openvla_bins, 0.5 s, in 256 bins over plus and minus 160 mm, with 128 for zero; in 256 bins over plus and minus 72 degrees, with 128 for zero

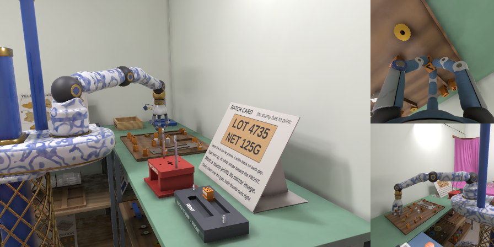R -150 26 1873, 0 94 35, 75 -23 62, 14, tips 0 -18 146, 7 5 142, -15 11 145. Base. Camera 422, -3 -98 -18

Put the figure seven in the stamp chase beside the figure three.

143 108 84 127 144 132 0 128 128 128 128 128 128 128 127 128 128 128 128
